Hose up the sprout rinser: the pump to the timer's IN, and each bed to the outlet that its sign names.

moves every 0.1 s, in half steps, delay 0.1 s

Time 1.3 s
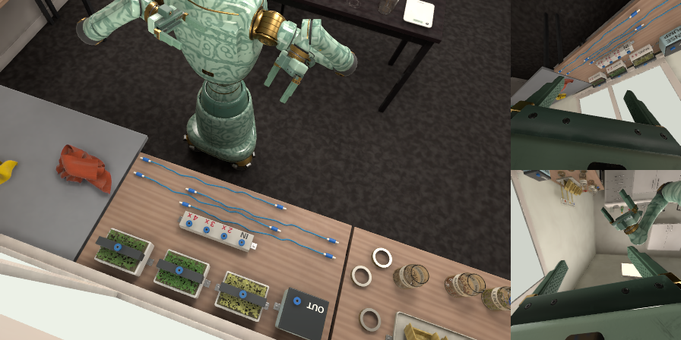C564 R468678445583508445553518583110e366717491 L535711422455574450538465414110e606721471

hold
R500494502 L500494502
R502480504e506488502 L502480502e498488496
R502464504e511476507 L502464504e498472496
R502450504498500500500e511464509 L502450504498500500500e500456498
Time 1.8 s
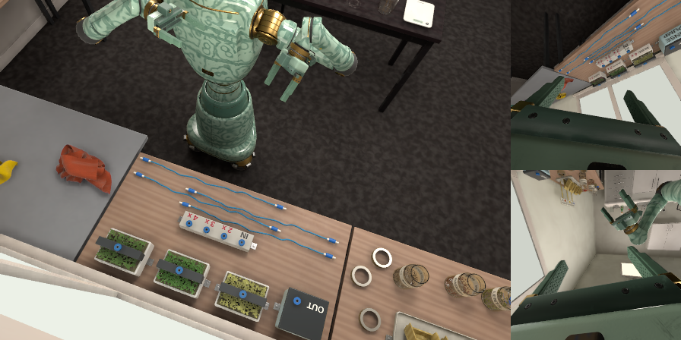C564 R468674446583508445553518583110e367714492 L535707423455574450538465414110e606718470

R502442504e511456507 L502442504e500448494
R500448500e509456507 L500446500e500450496
R500458498e507460511 L500458498e500456500
R498460500e505462510 L500460500e502458502
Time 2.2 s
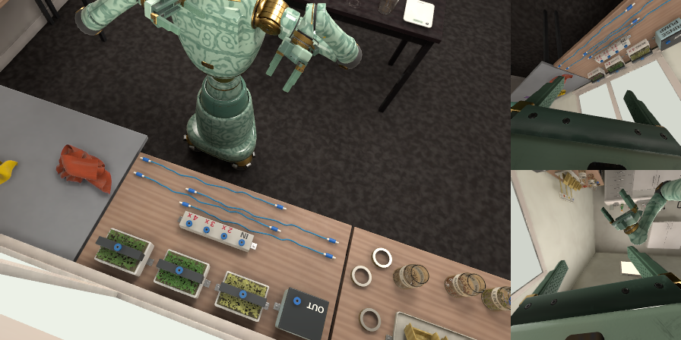C564 R468664446583507445553519583110e369707493 L535697423455573449538464415110e606710469

R498460502e505464508 L500460502e502458500
R498466500e505468508 L500464500e500464500
R500470498e505472510 L498470498e500470502
R500478496e505478512 L498480498e500476504
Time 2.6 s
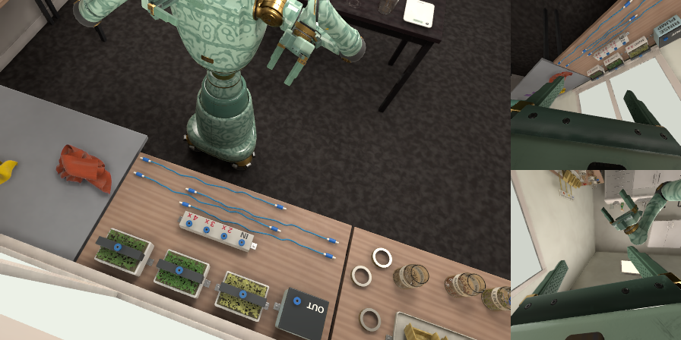C564 R468656446583507445553519583110e370698496 L535689422455573449538464415110e606700470

R500492498502500500500e503492506 L500494500502500500500e498490502
R498500500
L500500500
hold
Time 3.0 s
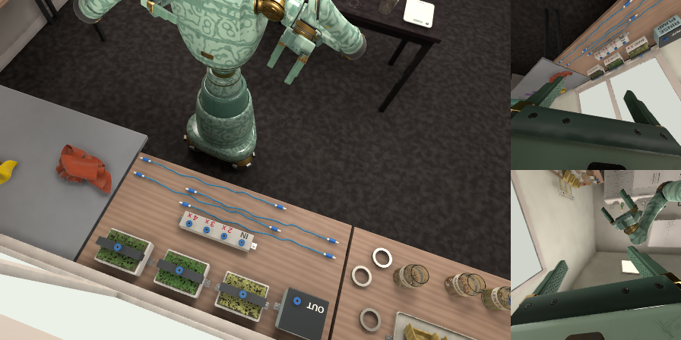C564 R468655445583508446553518583110e371697496 L535688422455574450538465414110e606699470

hold
hold
B502503500
R500500500 B506506501
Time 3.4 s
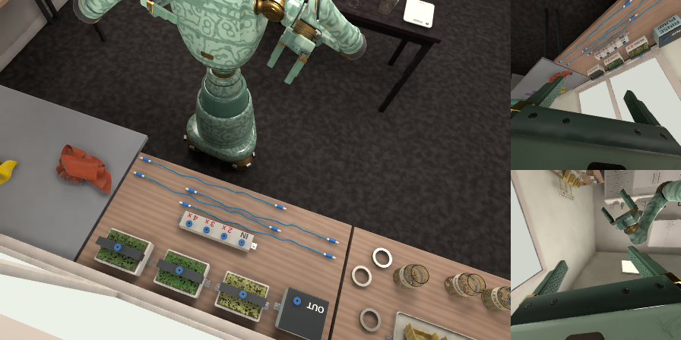C564 R468655445583508445553518583110e371697496 L535688422455574450538465414110e606699470

B509510501
B512513502
B515516502
B517519503
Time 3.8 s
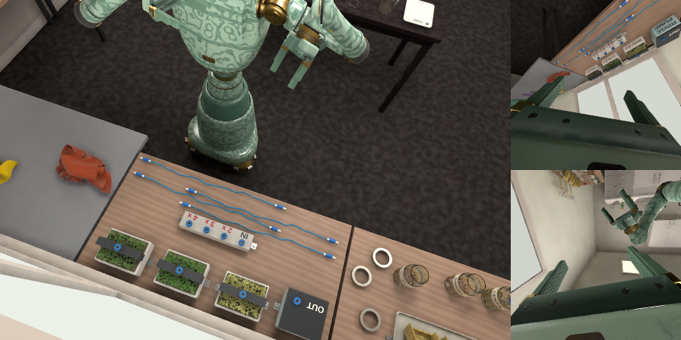C564 R471655440584508446552518583110e373697491 L538688417455574450538465414110e608699466

B520522503
B523524503
B525527503
B527530504
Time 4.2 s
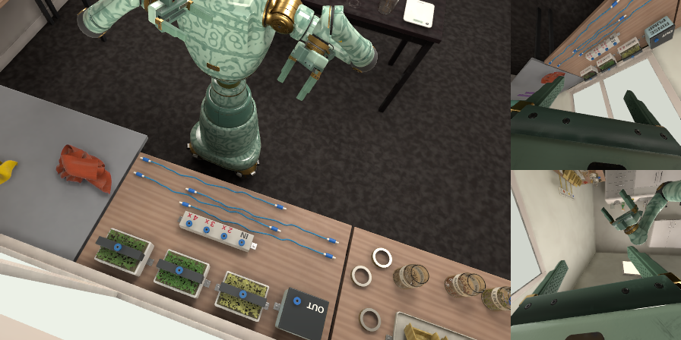C564 R477655426584508447551518584110e379697475 L545688404455574449539465415110e615699452

B529531504
B530533504
B531534504
B532536505
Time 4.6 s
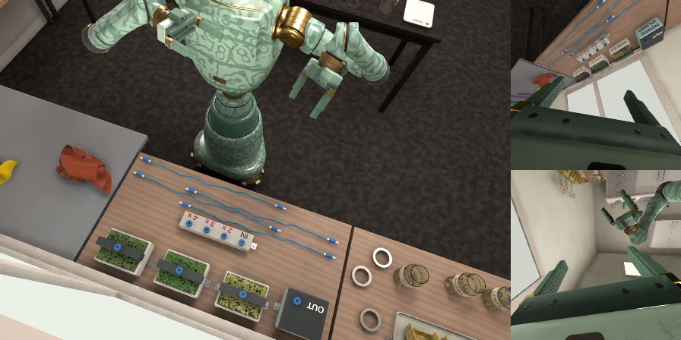C564 R486655409585508448550518584110e388697457 L554688387456574449540465415110e623699437

B534537505
B533536505
B534537504
B534537504
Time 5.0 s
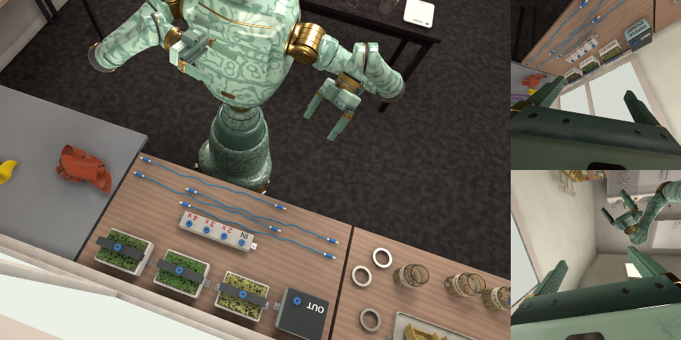C564 R495655392586508449549518585110e395697442 L563688371457574448541465416110e631699424

B534537505
B532535505
B531534504
B530533504
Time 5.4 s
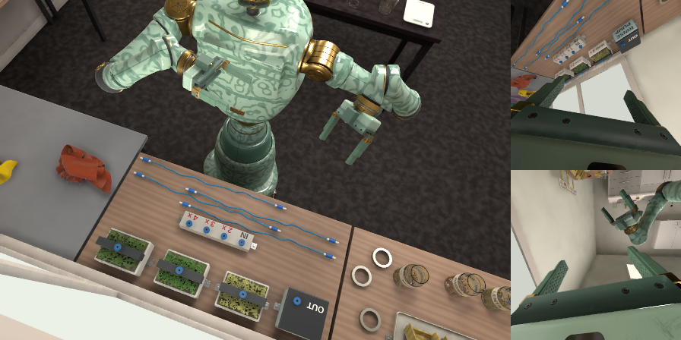C564 R505655373586508450548518586110e404697421 L573688353457574448542465416110e640699407

B528531504
B526529504
B525527503
B523524503
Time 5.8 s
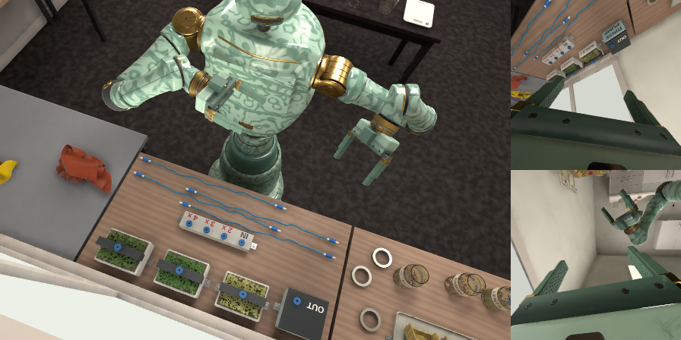C564 R514655357587508451547518586110e413697404 L582688339458574447543465417110e649699392

B520521503
B517519503
B514516502
B512513501
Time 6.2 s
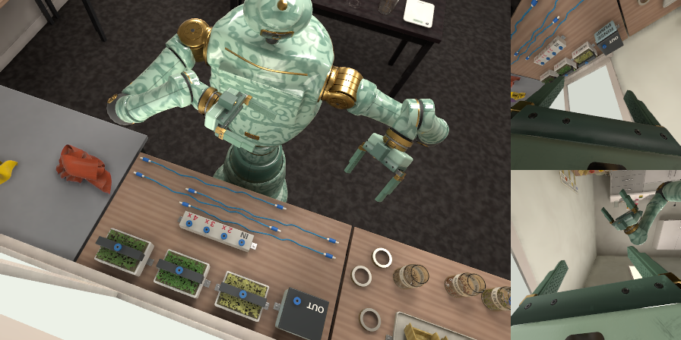C564 R521655345587508452546518587110e420697390 L589688327458574447544465417110e656699380

B508509501
B505505501
hold
hold
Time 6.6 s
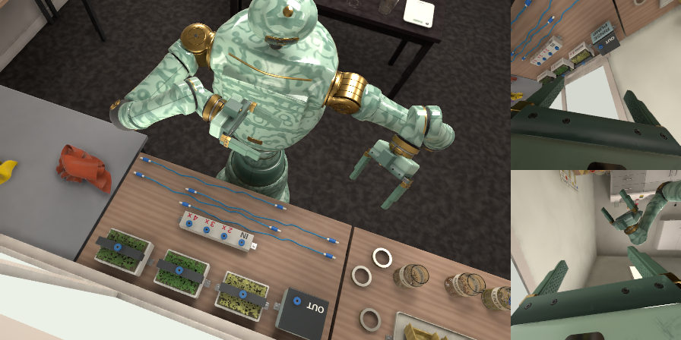C564 R522655342587508452546518587110e421697386 L591688324458574447544465417110e658699377

hold
hold
hold
R496506498506500498500 L500502498502502500500
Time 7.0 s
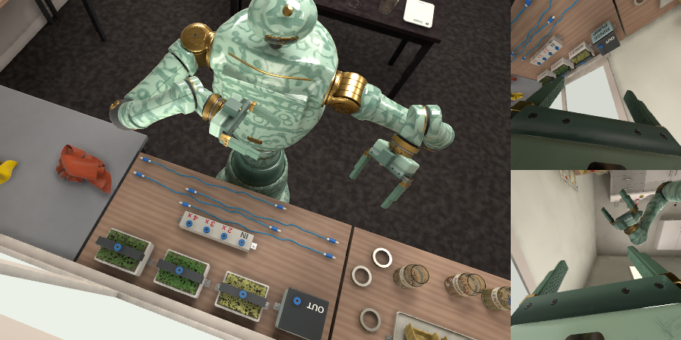C564 R522655342587508452546518587110e421697386 L591688325458574447544465417110e658699377

R491516493512500499500 L498504498506506500500
R481530486522498498500 L497508494512510501500
R475542482530498496500 L495512488518512503500
R471548482537498493500 L495516486520514506500
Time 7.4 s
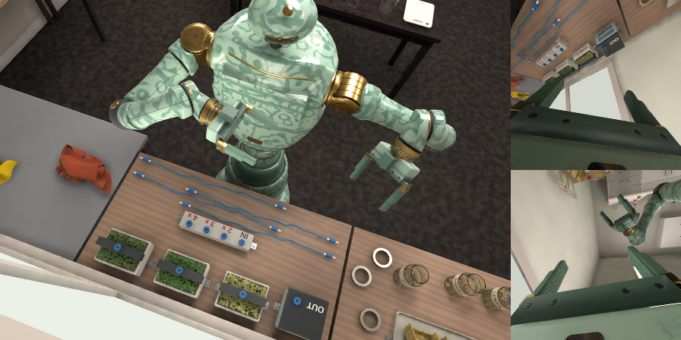C564 R520660341588512454546507589110e421699387 L590689323455576454540471413110e658698377

R471550484539498493500 L495516484522516506500
R471550488539496493500 L497516484521516508500
R471550492539496493500 L497516482521514510500
R470548494537496491500 L498518480519514510500
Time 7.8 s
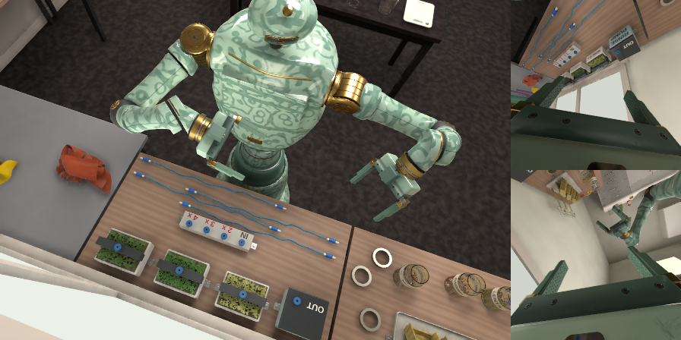C564 R513672337590520461543476587110e418706393 L589693319446580474530489405110e658694375

R472544496537494489500 L498518478519512512500
R472542500537494487500 L498520476519510516500
R472542502537494487500 L498522472519510518500
R471540506535494487500 L499524468519506518500
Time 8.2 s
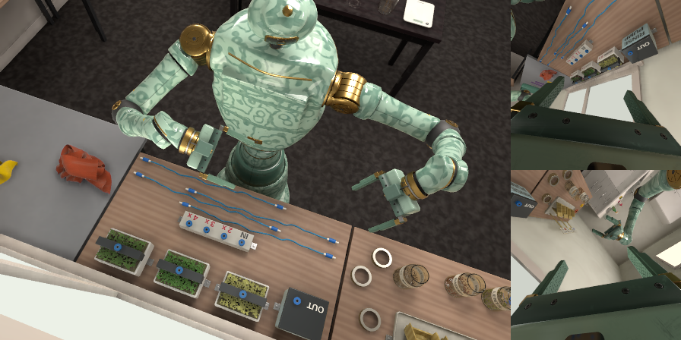C564 R507681337593521471536450579110e417712397 L589698314436576490521506402110e658690373

R471536508535494485500 L499526464516502519500
R471534508536494483500 L499530460514498523500
R471532508536496483500 L499534458512494523500
R471530510534496483500 L498536456508490523500
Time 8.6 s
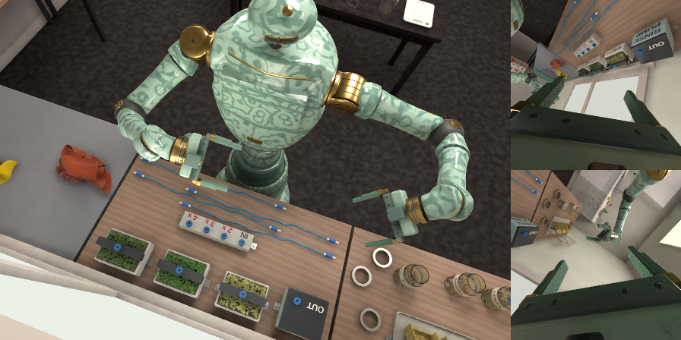C564 R501689339597515479526427564110e416718403 L589704306425566498520520404110e657686371

R471526512534496481500 L498536456506486523500
R471524512534496479500 L495538457504482520500
R471524510532498479500 L495538461505480518500
R469522510532498479500 L495536465505478516500
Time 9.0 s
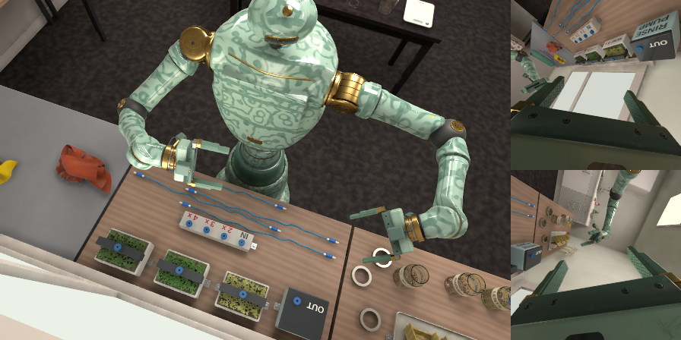C564 R495693341598506483514413547110e416723408 L588712298417556493526527407110e657684370

R469522510532500477500 L492534469505478516500
R471520508532502477500 L492534471503476514500
R471520508532502477500 L492534473503476514500
R471518506530504476500 L492532479505476514500
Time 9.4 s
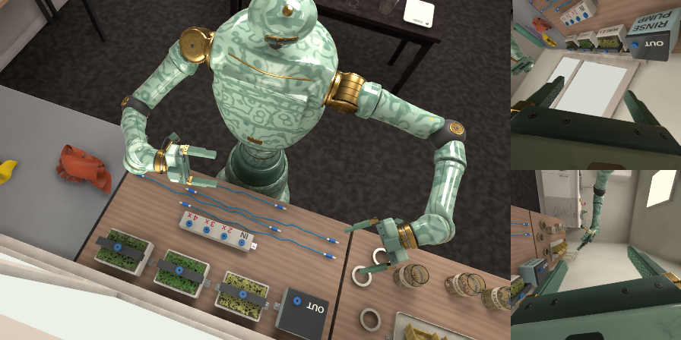C564 R489698342598494483498403525110e416728415 L586719291414547480537533413110e657685370

R473520506530504478500 L491530481505476512500
R476520504532506479500 L491530483505476512500
R478520502532508479500 L491528485507476513500
R480520500532510479500e509524539 L491526487507476513500
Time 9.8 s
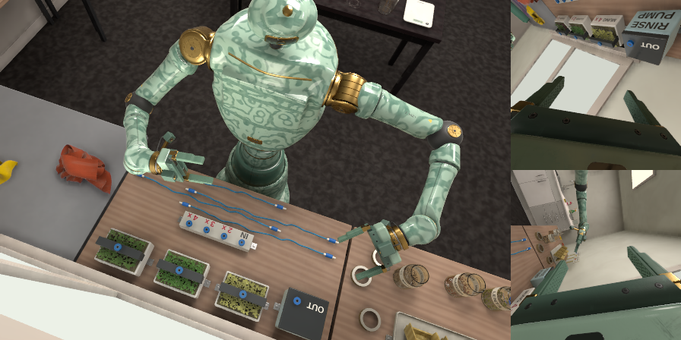C564 R483702343595482476482402503110e416733423 L585726287414539467548541422110e657688371

R482520501532510481500e509520539 L491524489507476511500
R486522499534512483500 L491526491509476511500
R488524497534512483500 L493524493509476511500
R490526495532514483500 L492524495509476511500
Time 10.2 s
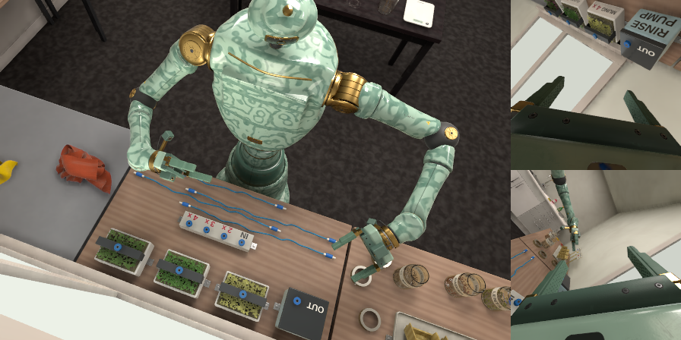C564 R479708343589476462467408479110e418737433 L582732285418535454558551436110e657692373

R492526495531514485500 L494524496509476511500
R495526494533516487500 L494522500509478511500
R497526494533516487500 L494520500509478511500
R498528494533518487500 L494522500511476511500
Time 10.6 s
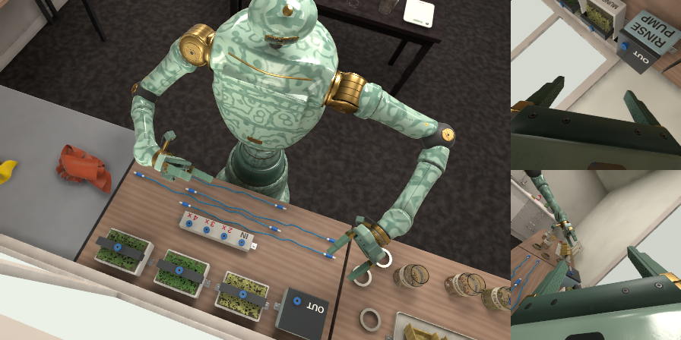C564 R478713342583477448455418465110e418738439 L581736284424532444563558448110e657695374

R499528492531518486460 L494520502511476511460
R499528492531520486460 L496520502511478511460
R497532492531520488460 L498522504511478511460
R497532492531520488460 L498520504511478509460
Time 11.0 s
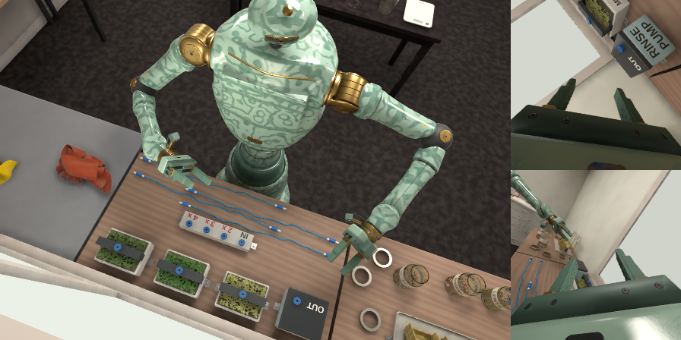C564 R478719340572484433442432454070e416737445 L580741284432532434565567465070e657698375

R497532492531522490467 L498520506511478509460
R495534492531524490500 L498518506511478509486
R493536493531524490500 L499520508513476509500
R489538493531524490500 L501522508513476509500
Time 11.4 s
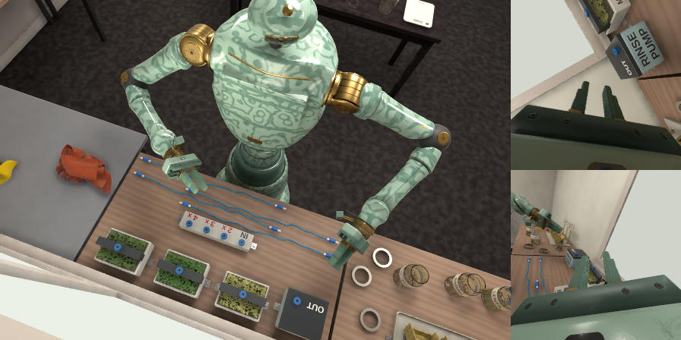C564 R477727338558497419429450451025e407726444 L580746286442534426565575484026e657700375

R484540495531526494500 L499520508513478509500
R482546495530526496500 L501522510513478507500
R482550497530526496500 L501520510513478507500
R482554499530526498500 L501522512513476507500
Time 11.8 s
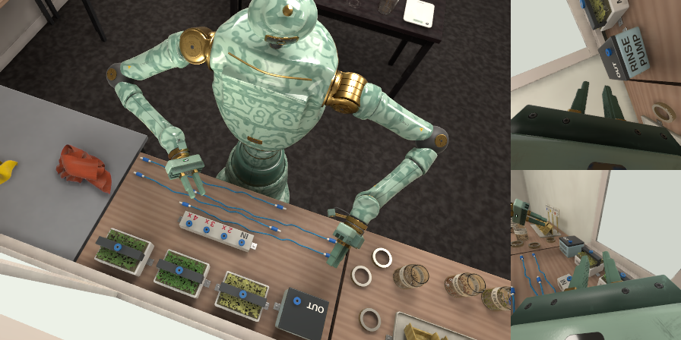C564 R474735337544511411419462455025e402717440 L580750287452538421562578500026e657701375

R482556501530526500500 L503520512513476507500
R482558503532526503500e502498474 L503520512514476505500
R482560505532524505500e504500472 L505522512514478505500
R481562509531522509500 L505522512514478505500
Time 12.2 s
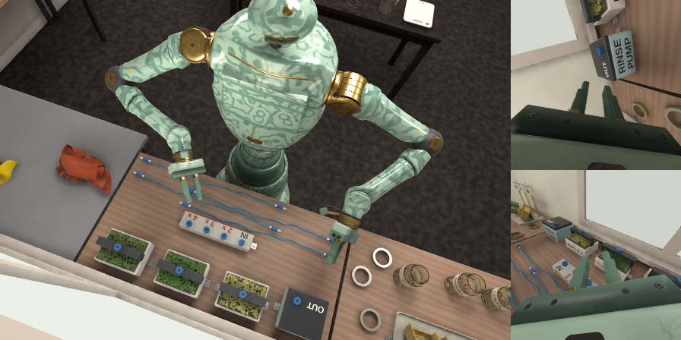C564 R470747337527531409411471464025e402716435 L580754290464544418557580518026e655706376

R483564511533520511500 L507524515514476503500
R483564513533520513500 L507524515514476503500
R485566513533518513500 L507524515514478501500
R487566515535514515500 L509526515516478501500
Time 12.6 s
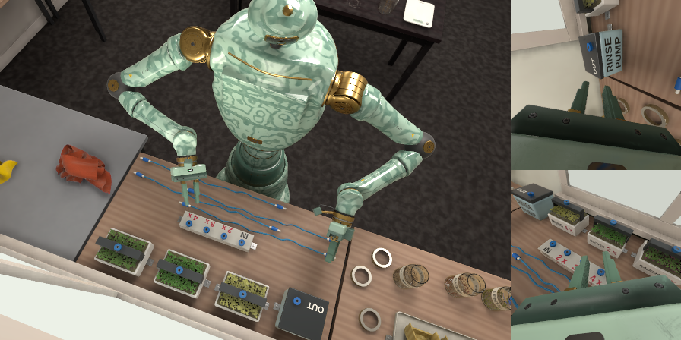C564 R466763340509556418409471471025e405719429 L582760293478553418549579537026e652715377

R489562517535510517500e513508463 L509524513516478499500
R488560519535506519500 L509526515516478499500
R490556519534504521500 L509526515514478497500
R492552519534502521500 L511528515514478495500
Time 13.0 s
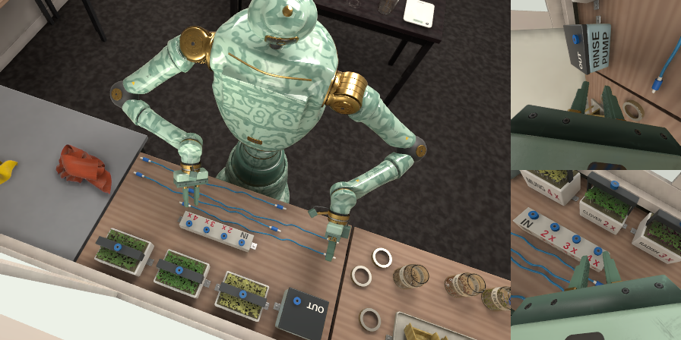C564 R464774343498573432411468469025e407721423 L584765295490561422543574552026e650720377

R494548520534498521500 L513528513517478493500
R496544520535494519500 L513528513517478493500
R497540518535494519500 L513528513517480491500
R499536518532492521500 L513530513519482491500
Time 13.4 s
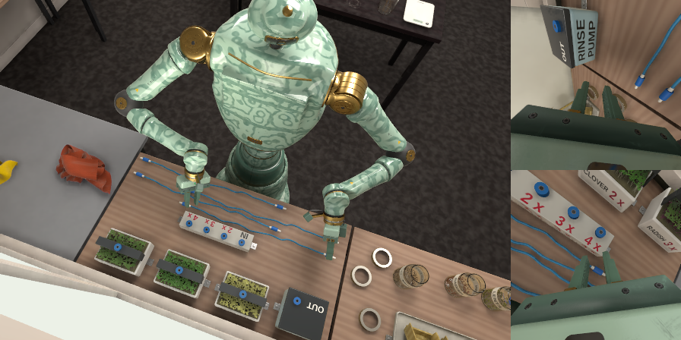C564 R463784347487586451417464458025e411723416 L586771298504570429537565566026e644728377

R499532516532488521500 L513528511519482490500
R499526516533486519500 L511528511519484488500
R499520514533486517500 L509528511519486488500
R499518512533486517500e526492456 L509528511521486488500
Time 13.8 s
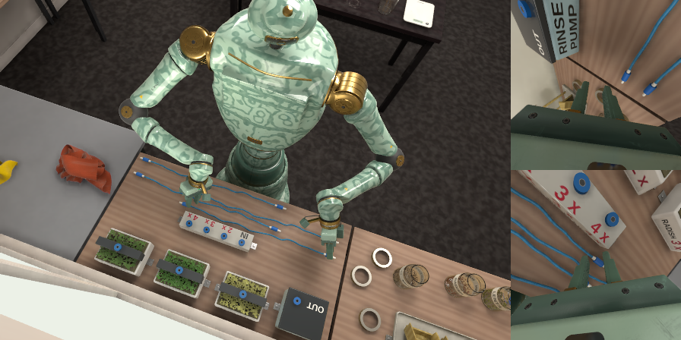C564 R463791350478593471426465443025e416724408 L588778301518578440533552579026e638734376

R499514510533484517500 L509528511521488486500
R499508510531482517500 L505526510521490486500
R499506508531480517500 L503524510521492486500
R500502506531480515500 L501522510523494486500
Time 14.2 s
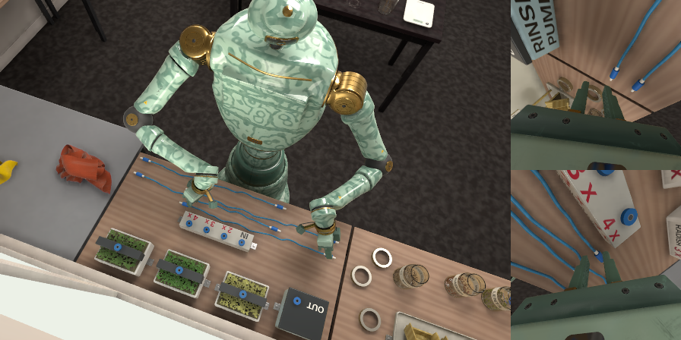C564 R463793352469595490438472427025e422722400 L590784303530584455531536588026e630740374

R502498504531480513500 L501520510523496486500
R500494502531480513500 L497518510523496486500
R500492500531480513500 L495516510523498486500
R500488498529478510500 L493514507523500488500
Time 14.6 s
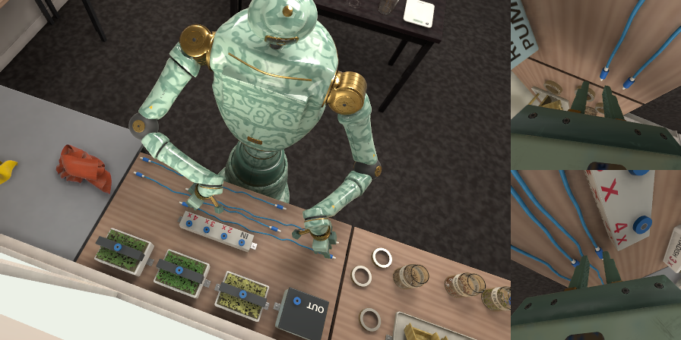C564 R462793353461592506452485413025e428721392 L590788305540587471531517594026e621745371

R500488496527480510500 L494512505521502490500
R500490496521484508500 L494508505517502491500
R500492498514490505500 L496504504511502493500
hold
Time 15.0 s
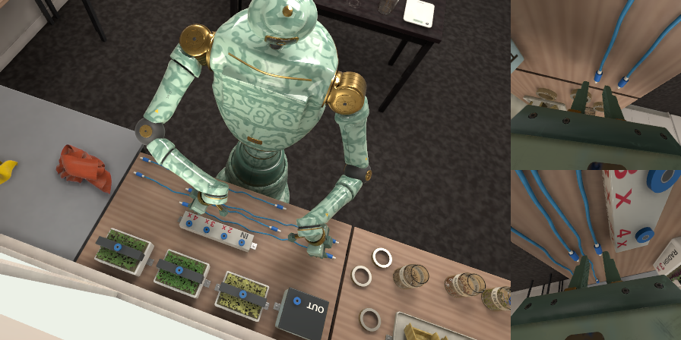C564 R463791352454587516465499406025e434719386 L588791306546587483533501594026e613747368

hold
R500500500500500500500
hold
hold
R496504504498500500500 L502504500
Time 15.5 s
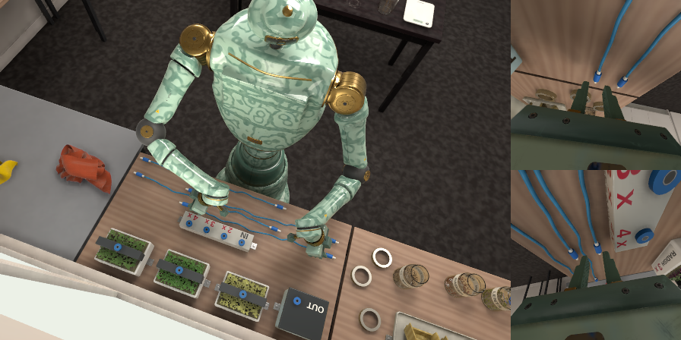C564 R462791352453587517466500406025e435718385 L588791307547587483534500594026e611748368

R490512505496500502500 L506512500
R479522508494500503500 L512524499
R473530512492500503500 L514532499
R471532512492498503500 L514532499
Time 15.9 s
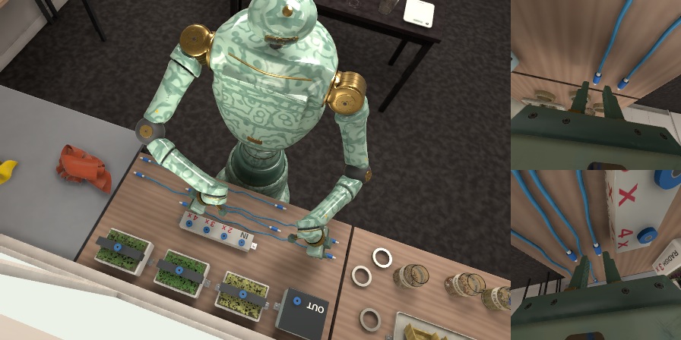C564 R460793353452586515466497406025e433720387 L589793306547586483534500594026e613747368

R473532510492498501500 L514528499
R479526508 L512522499
R486518505 L510516499
R492510501 L506512498
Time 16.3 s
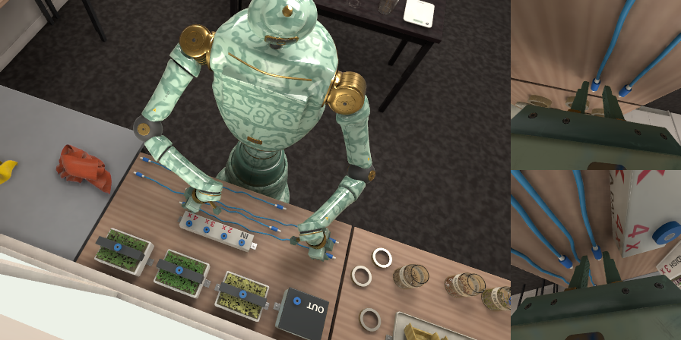C564 R454800355451586510467492406025e430724392 L592800306547586483533500594026e616746367

R500506500504500498500 L506510498
R506504498508500499500 L506510498500498500500
R510506499510500497500 L506510498
R508506499508500497500 L504508498
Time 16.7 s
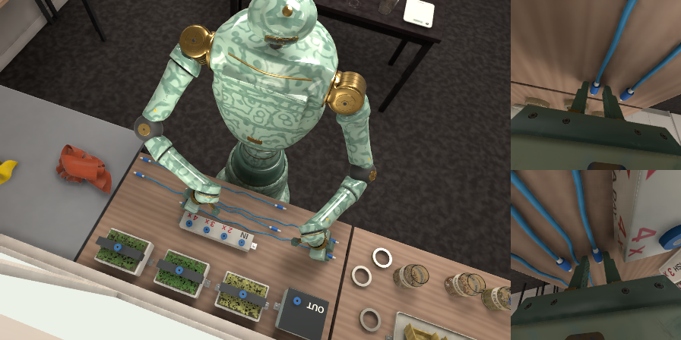C564 R454802355451586512467495406025e431724392 L594802306548586483533500594026e616745367

R506504498506500498500
R504502498
hold
L500500500
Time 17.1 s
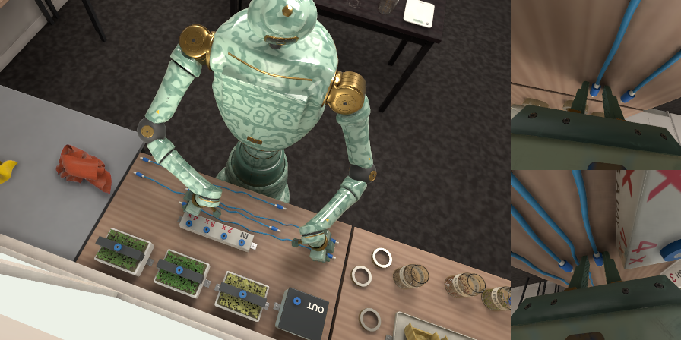C564 R455803355452586517467500406026e433725391 L594803305548586484533500594026e616745367

R502502500498500498474 L500500500500500500474
hold
hold
hold
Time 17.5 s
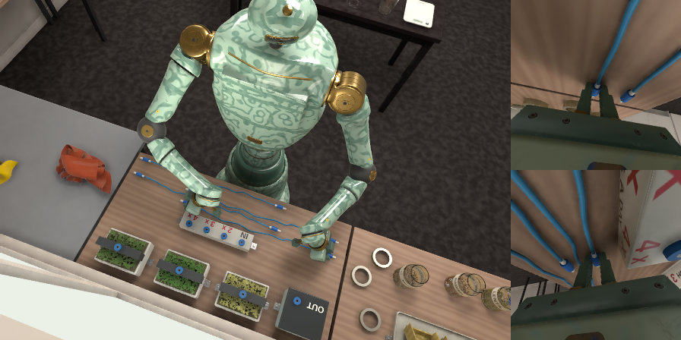C564 R456802355453587517467500406014e433725391 L594803306548586484533500594014e616745367

hold
hold
R502492498 L498490502500500502500
R504480498498502498500 L494476503500500504500
R506462498493504493500 L487454507497496508500
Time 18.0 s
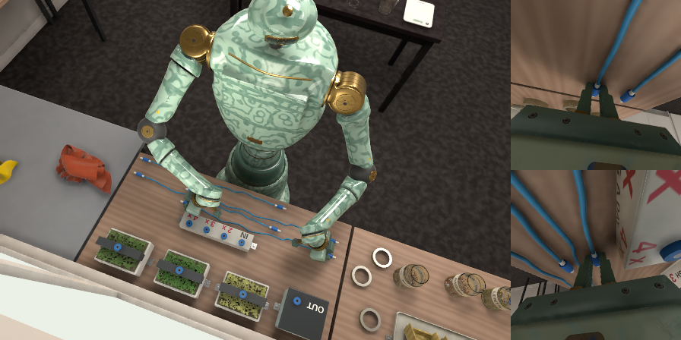C564 R456802354453587516467500406014e433724391 L594802306547587484533500594014e617745367

R506450498489508489500 L479438510497492516500
R506442495483512485500 L469430514496488524500
R509438489478516480500 L461428515496484530500
R509436483476516478500 L455432516493482532500
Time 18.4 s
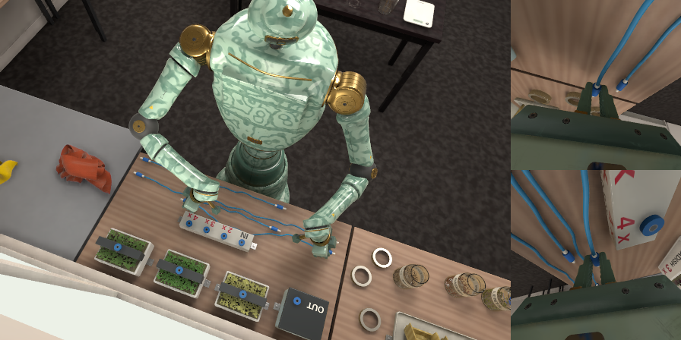C564 R457793354460591512462495408014e427719392 L590791307538591484528506596014e617746369

R508438479476516478500 L447438516493484532500e494502500
R506442476476516478500 L441444515493484532500e513484483
R504442470474518478500 L436448517495482534500e526472472
R505446466474518478500 L432454519495482536500e528470472
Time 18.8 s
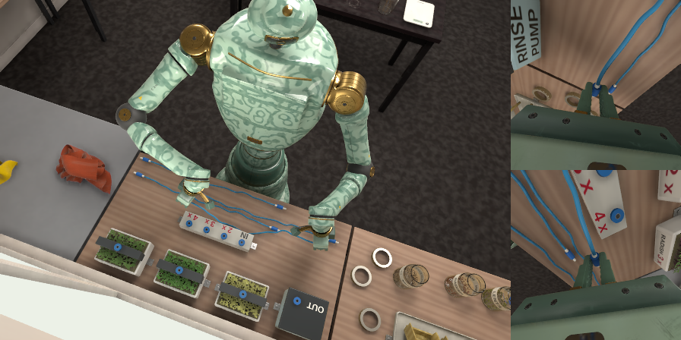C564 R459780349475597498450486415014e418713397 L579778310519597482513515598014e616746369

R503448462476516478500 L428458518495484536500e516480479
R503452458476516478500 L424464518493484534500e493500493
R502456454474516478500 L422468518493484534500e474516504
R500460452474516478500 L420474518493482534500e465526513
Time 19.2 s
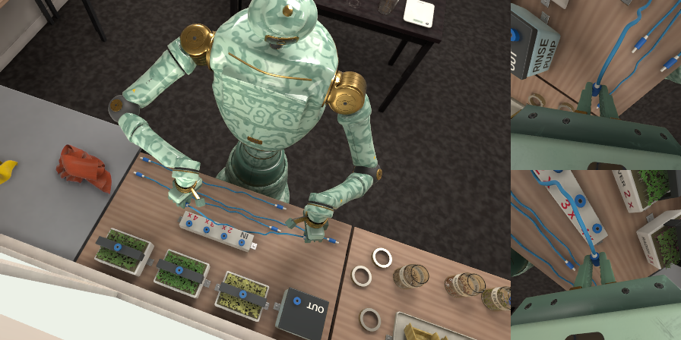C564 R459769341490598482437480425014e413711401 L564768314497598479497521598014e618743365

R500462450474516478500 L420476518493482536500e460530519
R500464446474516478500 L418480517493484536500e454532524
R499468444474516478500 L418484515493484534500e451532530
R499472442474516478500 L416490515493484534500e449532536
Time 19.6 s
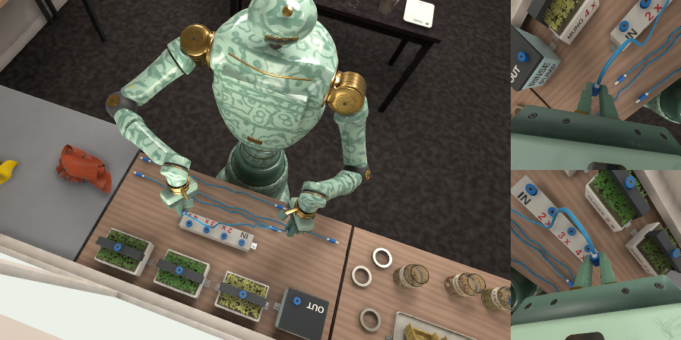C564 R459760329503593463424478439014e411711405 L545763318474593472476522595014e607750370

R499476442474516478500 L416494515493484534500e450530542
R499482440474516478500 L416498515493484534500e454528546
R497486438474516478500 L417500513491484533500
R497490438474516478500 L417506511491484533500
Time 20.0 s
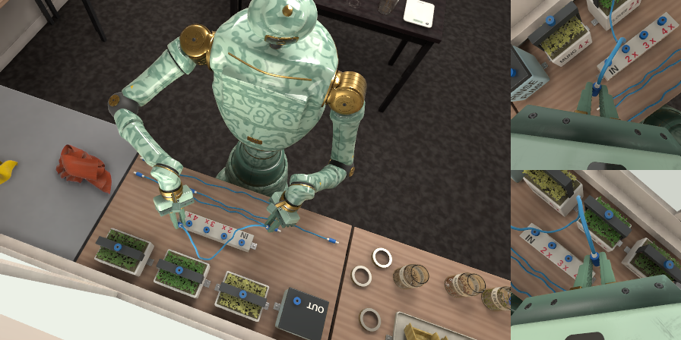C564 R459756316512583446414481453014e412715406 L528762321458583464460519590014e597756379

R497494436474516476500 L417512511491484535500
R499502438474516478500 L419520509493484536500
R499508438474518478500 L421526508493484534500
R501514438474518478500 L425536506493484534500
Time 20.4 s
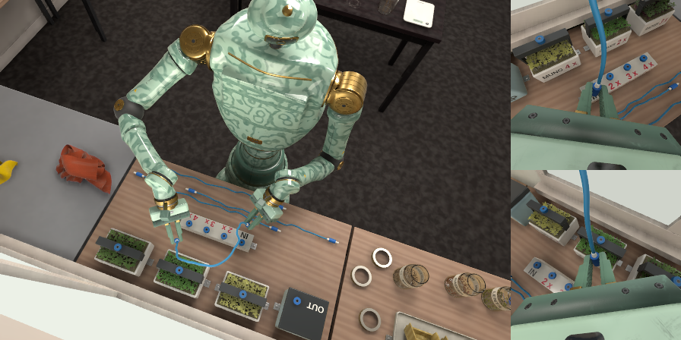C564 R458755304516571432407488465014e415719405 L513765322446571455447513584014e593759387

R501522442474516478500 L432544502493484532500
R502530448477514482500 L444550499494486528500
R502534456481512486500 L454554496494490524500
R502528470489508491500 L470544496495494516500
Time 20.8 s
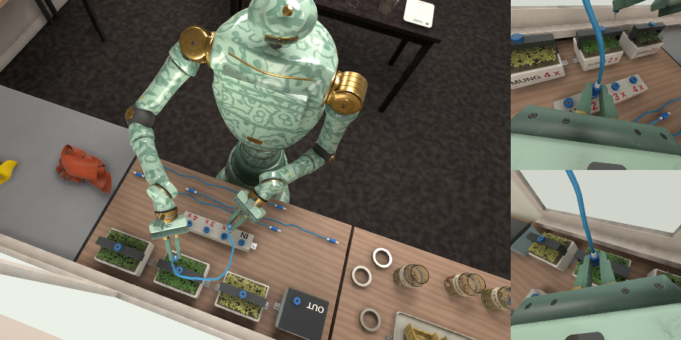C564 R458759291517555418403497477014e422727404 L498773323438556445435503576014e587760396

R503522484 L482534497
R502512494 L494518500
hold
R502500500500500500500 L502502500
